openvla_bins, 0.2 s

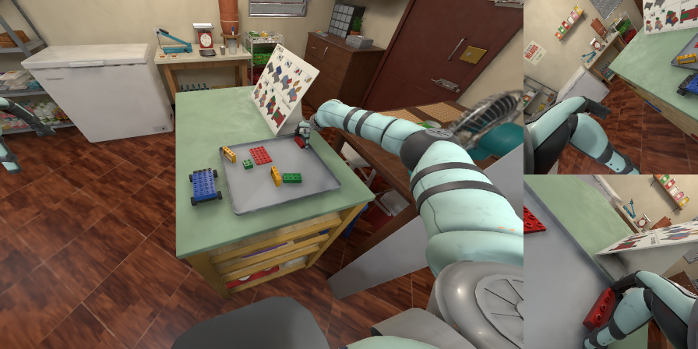R 171 -147 754, -4 67 74, -36 -70 61, 75, tips 13 -4 105, 17 83 105, 3 83 105. L -392 -47 296, -4 67 74, 28 72 -63, 81, tips 13 10 103, 18 -89 104, 3 -89 105. Base. Head -17 41. Camera 482, 4 -67 -74

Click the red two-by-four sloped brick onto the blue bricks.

128 130 131 128 128 128 228 128 130 128 128 126 128 128 126 128 128 128 128 128 128 128 255 128 128 128 128 128 128 128 128 128 128 128 128 128 128
